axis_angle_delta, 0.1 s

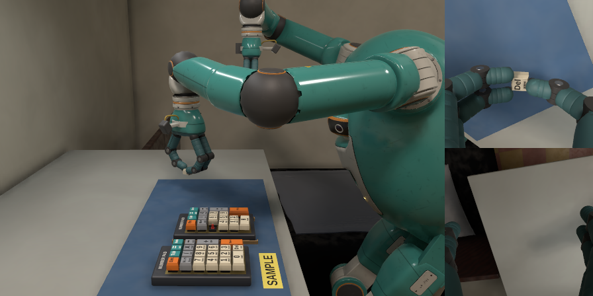R 392 -133 221, 0 0 -100, 0 100 0, 126, tips 0 -75 146, 12 74 147, -12 74 147. L 519 201 66, 0 1 -100, 86 -51 -1, 11, tips 0 16 129, 12 -13 131, -12 -13 131. Camera 337 1071 349, 11 -96 -25, -99 -12 -1

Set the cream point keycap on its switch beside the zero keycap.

right position: 0.0 0.0 0.0
left position: -2.2 2.8 0.4; rotation: 0.00 0.02 -1.00 23.5; gripper: 0.0; thumb: 0.0 -0.3 -0.2; index: 0.0 0.3 -0.1; middle: 0.0 0.3 -0.1
